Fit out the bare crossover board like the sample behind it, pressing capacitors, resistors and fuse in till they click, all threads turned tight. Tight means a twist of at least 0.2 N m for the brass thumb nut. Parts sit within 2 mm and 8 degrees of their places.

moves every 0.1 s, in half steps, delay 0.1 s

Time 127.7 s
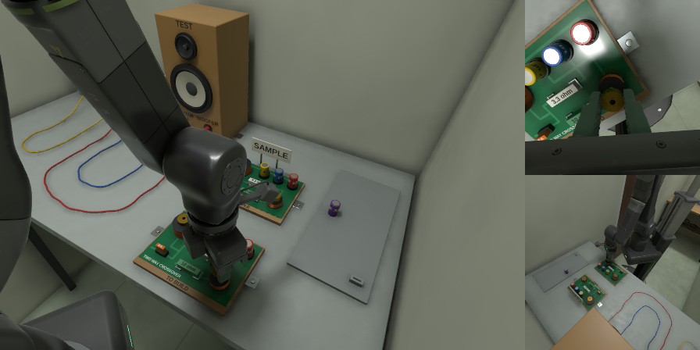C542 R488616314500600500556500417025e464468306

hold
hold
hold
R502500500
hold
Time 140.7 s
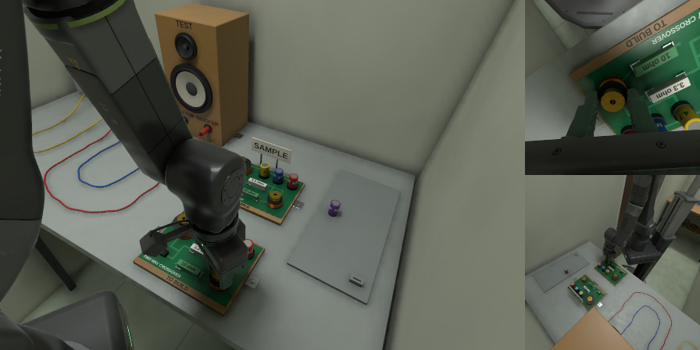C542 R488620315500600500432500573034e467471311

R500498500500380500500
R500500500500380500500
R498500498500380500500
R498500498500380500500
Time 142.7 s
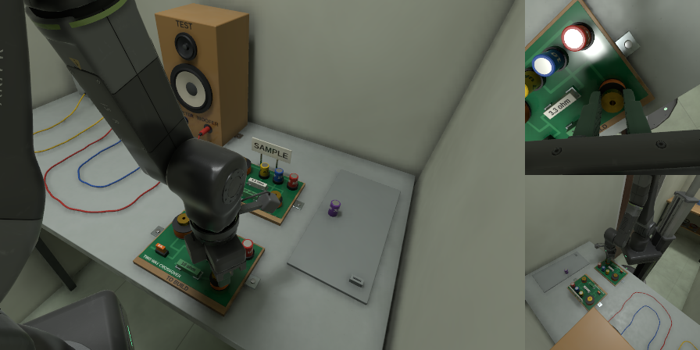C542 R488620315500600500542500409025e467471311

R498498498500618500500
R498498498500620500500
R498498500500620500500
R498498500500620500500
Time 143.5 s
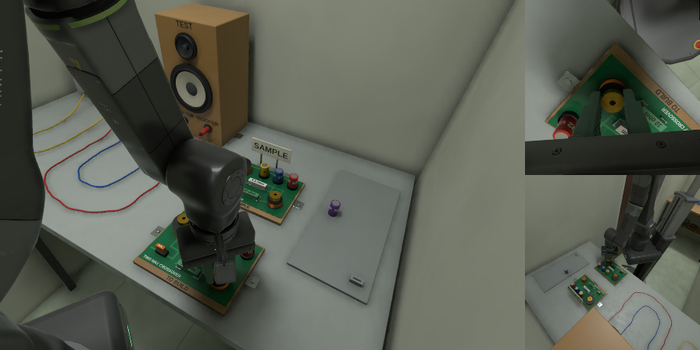C542 R488620314500600500403500475025e467471311

R500498500500620500500
R502498500500620500500
R502498500500620500500
R502498500500620498500
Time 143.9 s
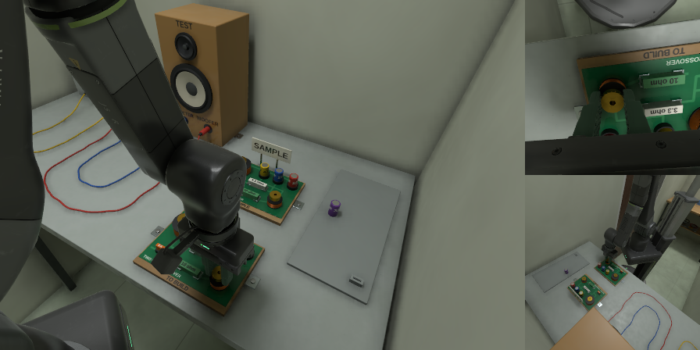C542 R487620315500600500419500559025e467471311

R502498500500620498500
R502498498500620500500
R502498498500620500500
R502498498500620500500
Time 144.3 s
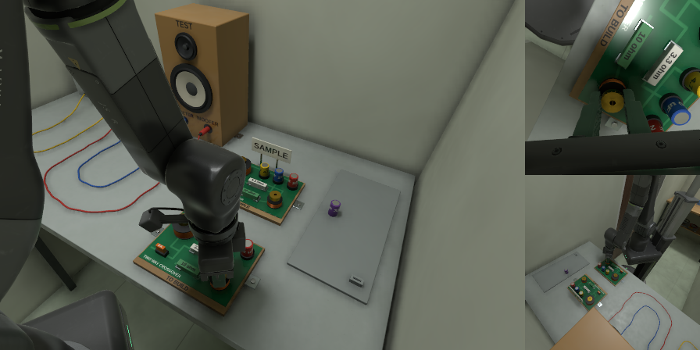C542 R487620315499600500506500600025e467471311

R502498498500620498500
R502498498500618500500
R503498497500618500500
R503498497500620500500
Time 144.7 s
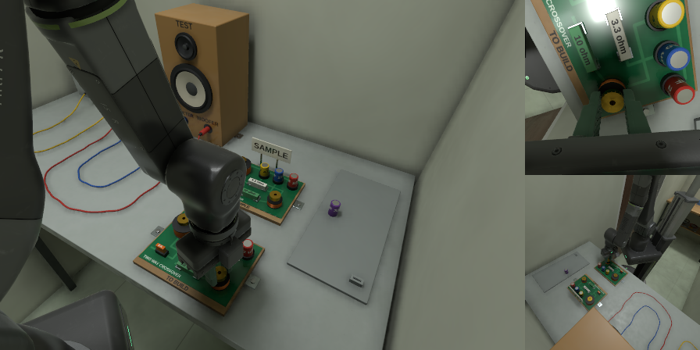C542 R487620315500600500581500559025e467471311

R503498497498612500510
R501498496498570500509
R501498496500526500500
hold
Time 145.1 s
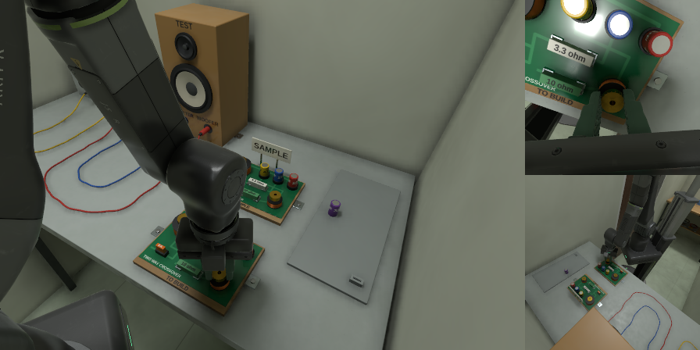C542 R488620315500600500600500500025e467471311

hold
hold
hold
hold
R500500498500452500500
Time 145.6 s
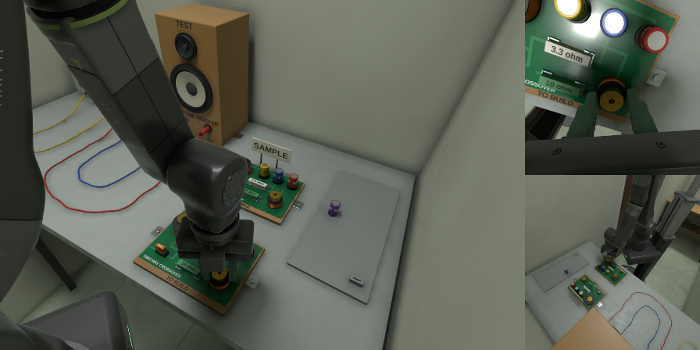C542 R488620315500600500600500498034e467471311

R500500498500402500500
R500500500500382500500
R498498500500380500500
R498498500500380500500
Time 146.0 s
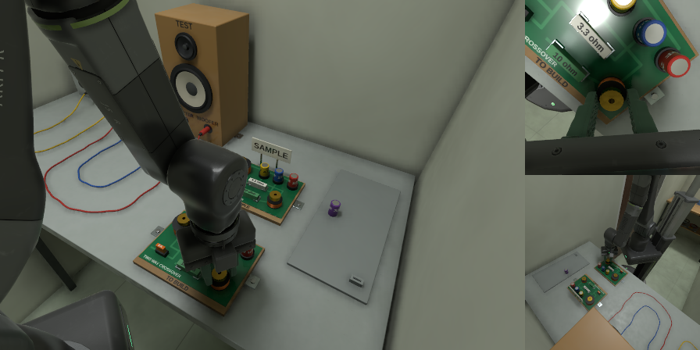C542 R488620315500600500586500552034e467471311

R498500498500380500500
R500500498500380500500
R500500498500380500500
R500498498500380500500
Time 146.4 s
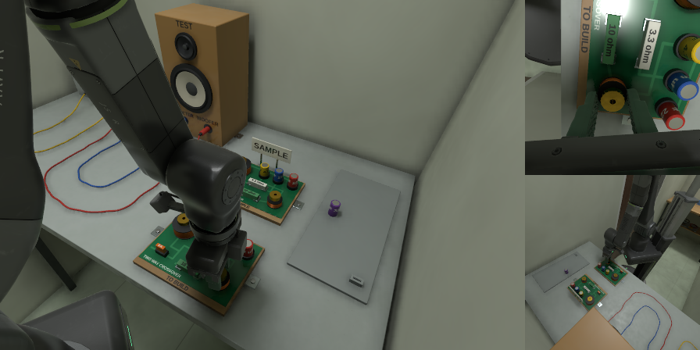C542 R488620315500600500513500599034e467471311

R500498498500380500500
R500500500500380500500
R498500500500382500500
R498500500500382500500
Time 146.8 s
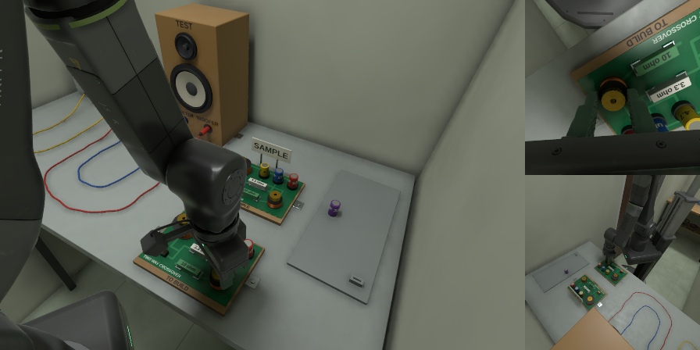C542 R488620315500600500432500573034e467471311

R500498498500380500500
R500498498500380500500
R500500498500380500500
R498500498500380500500
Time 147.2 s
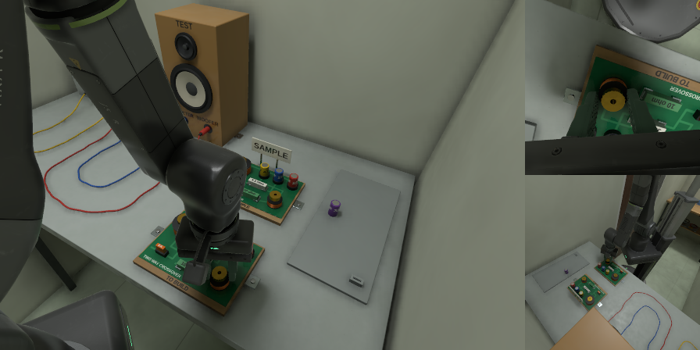C542 R488620315500600500400500494034e467471311

R500500500500380500500
R500498500500380500500
R500498498500380500500
R498500498500380500500
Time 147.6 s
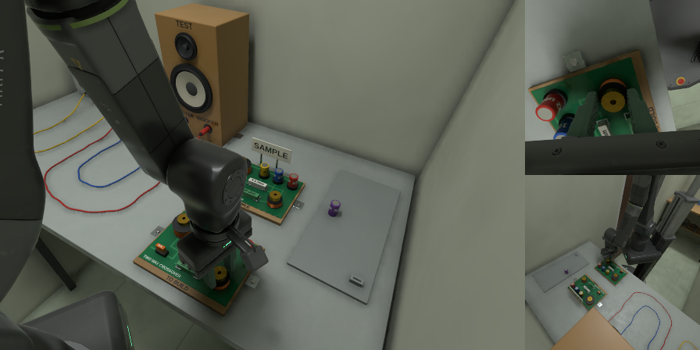C542 R488620315500600500442500419034e467471311

R498500498500380500500
R500500500500380500500
R500498500500388500467
R500498498500430500500
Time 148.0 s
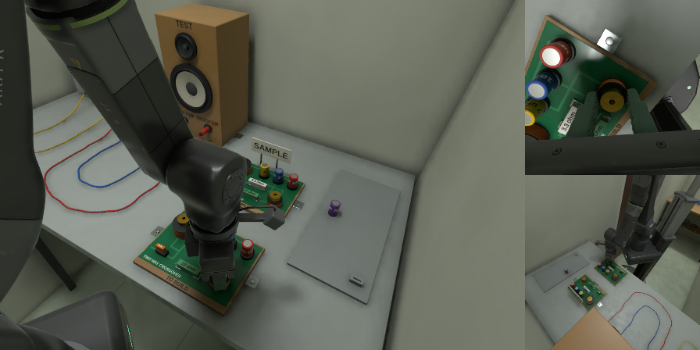C542 R488620315500600500527500404034e467471311

R498500498502474500500
hold
R500500498500508500500
R500500498500550500500
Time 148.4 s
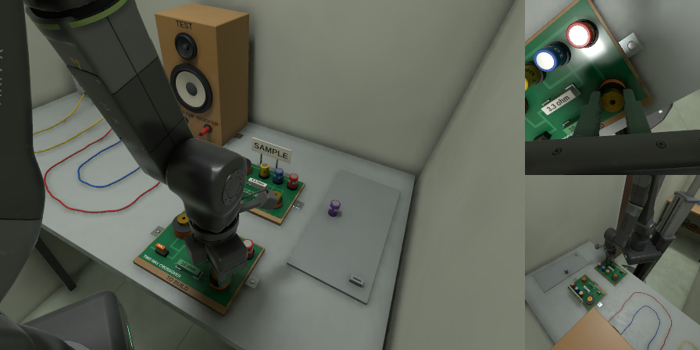C542 R488620315500600500556500417025e467471311

R500500498500596500500
R500500498500616500500
R500500498500620500500
R500500498500620500500
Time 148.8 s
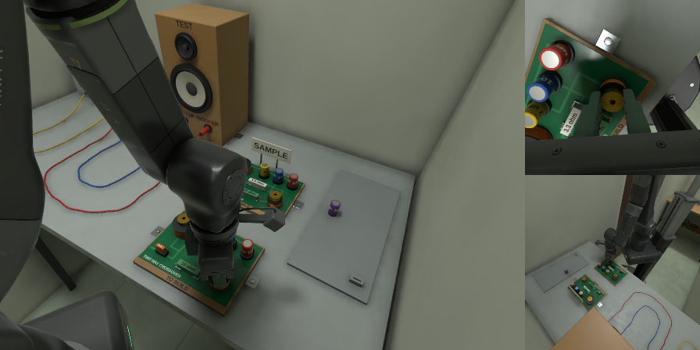C542 R488620315500600500501500400024e467471311

R500500498500620500500
R500500498500620500500
R500500500500620500500
R500500500500620500500
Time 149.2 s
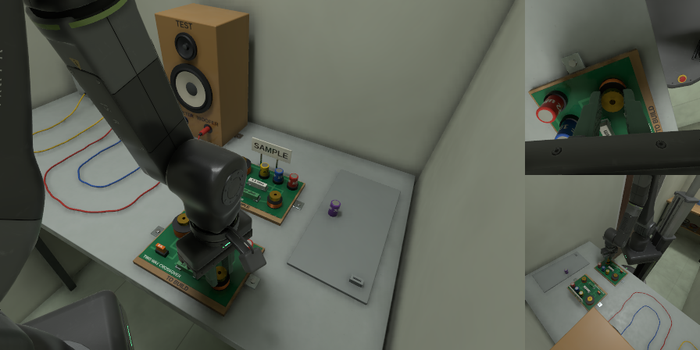C542 R488620315500600500423500436024e467471311

R500500500500620500500
R500500500500620500500
R500500500500620500500
R500500500500620500500
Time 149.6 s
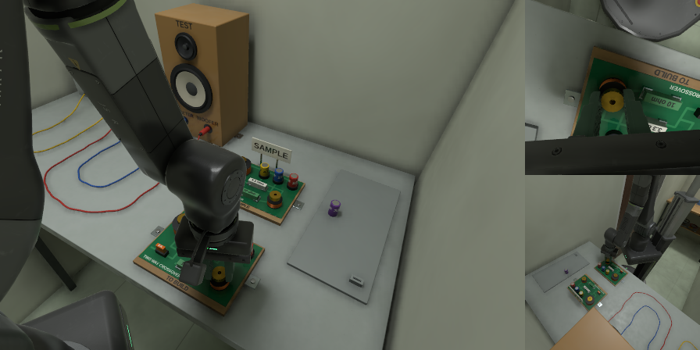C542 R488620315500600500402500519024e467471311

R502500500500620500500
R502500498500620500500
R502500498500620500500
R502500498500620500500
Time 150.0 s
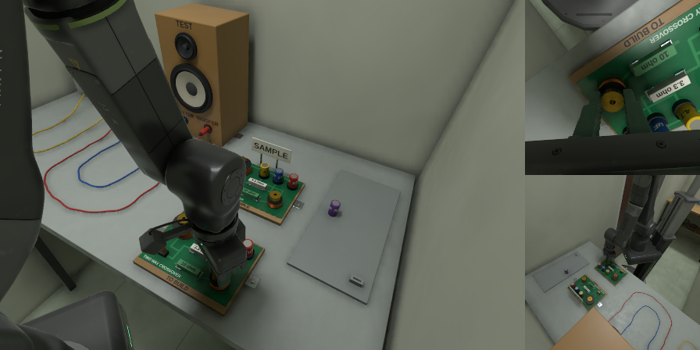C542 R488620315500600500453500588024e467471311

R502500498500620500500
R502500498500620500500
R502500498500620500500
R502500498500620500500
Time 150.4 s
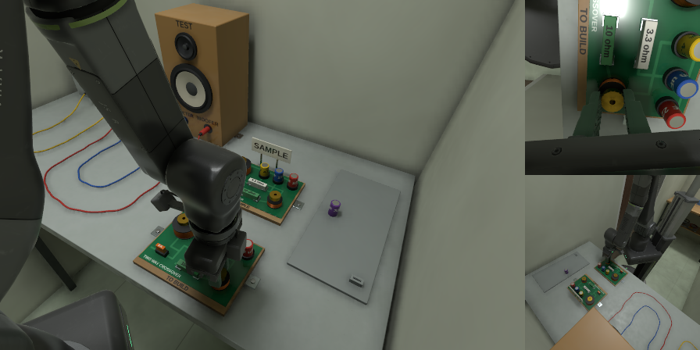C542 R488620315500600500548500588024e467471311

R502500498500620500500
R500500498500620500500
R500500498500612500510
R501500496500570500500
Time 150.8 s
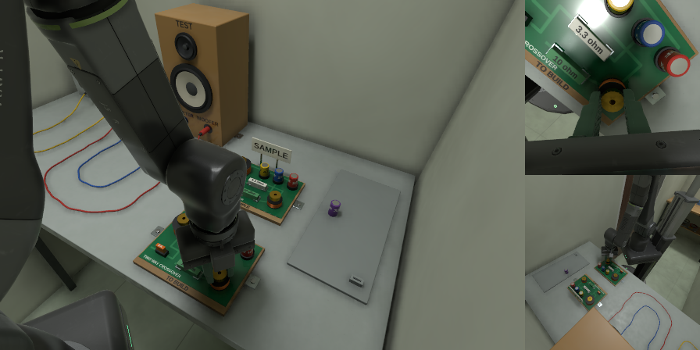C542 R488620315500600500596500528024e467471311

R501500496500526500500
R500500498
hold
hold
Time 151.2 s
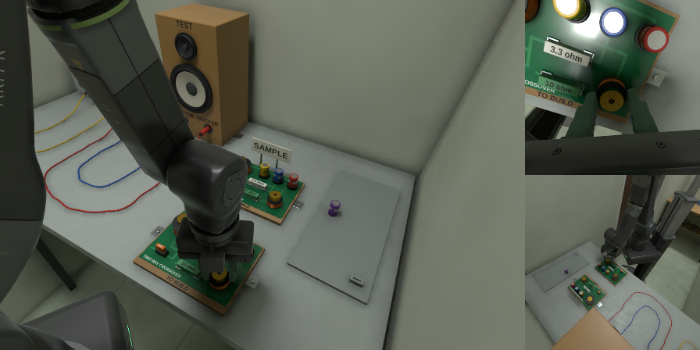C542 R488620315500600500600500497034e468471311

hold
R500498498500450500500
R500498498500402500500
R500500500500382500500
R498500500500380500500
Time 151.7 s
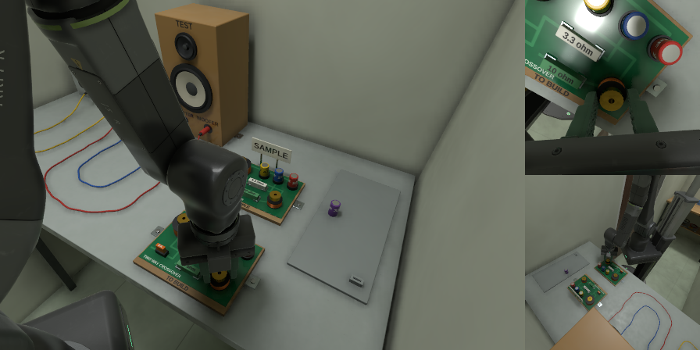C542 R488620315500600500595500532034e468471311

R498500500500380500500
R498498498500380500500
R500500498500380500500
R500500498500380500500
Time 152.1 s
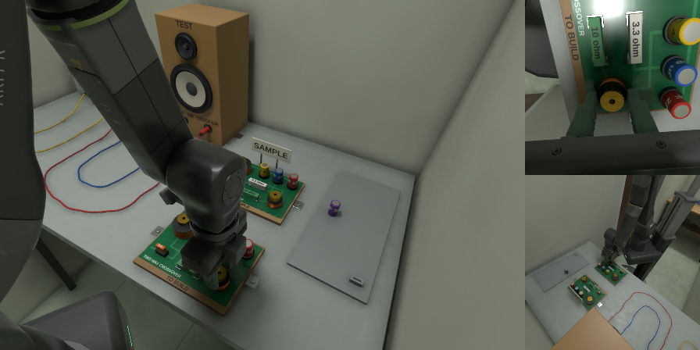C542 R488620315500600500535500594034e467471312

R500500498500380500500
R500498498500380500500
R500498500500380500500
R498500500500380500500
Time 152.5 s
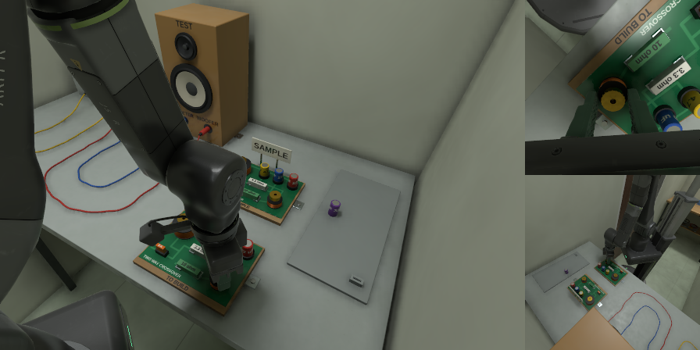C542 R488620315500600500449500586034e467471311

R498500498500382500500
R500500498500382500500
R500498498500380500500
R500498500500380500500
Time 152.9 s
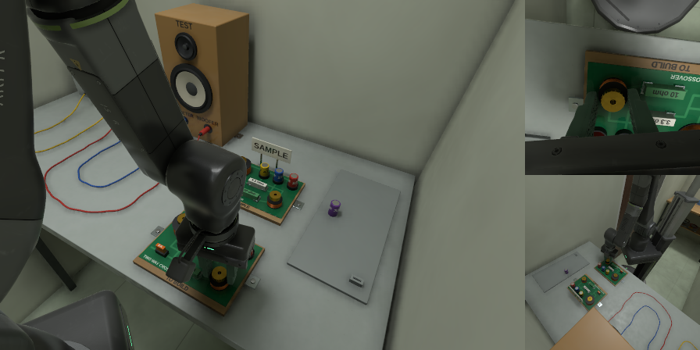C542 R488620315500600500401500516034e467471312

R498500500500380500500
R498500498500380500500
R500500498500380500500
R500498498500380500500
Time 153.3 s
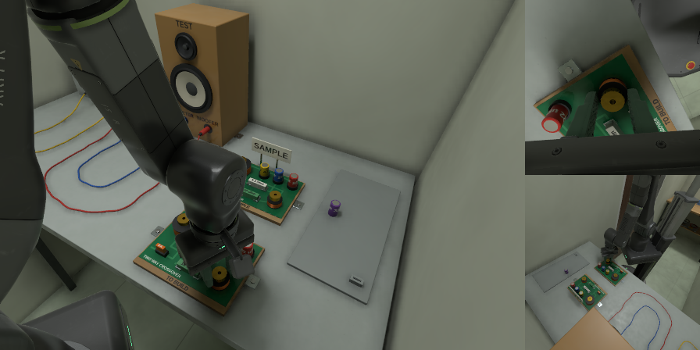C542 R488620315500600500426500433034e467471312

R500500500500380500500
R498500500500380500500
R500500498500380500500
R500498498500388500466
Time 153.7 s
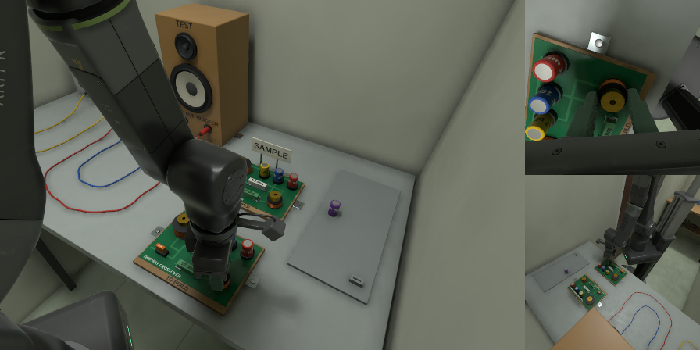C542 R488620315500600500505500400034e467471312

R500498498502430500500
R498498500502474500500
hold
R500500498
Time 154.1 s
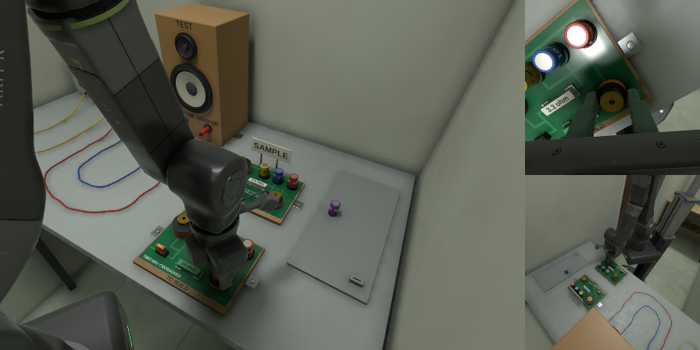C542 R488620315500600500555500417029e467471311

R500500498
hold
hold
R500500498500544500500
R500500498500586500500
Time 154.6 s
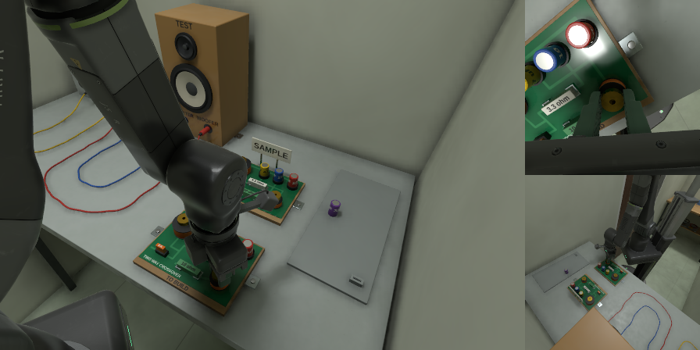C542 R488620315500600500555500417025e467471311

R500500498500602500500
R500500498500604500500
R500500498500604500500
R500500498500604500500
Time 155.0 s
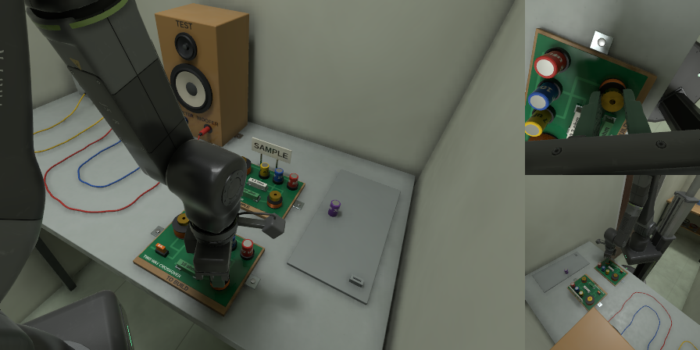C542 R488620315500600500489500401025e467471311

R500500498500604500500
R500500498500606500500
R500500498500606500500
R500500498500604500500
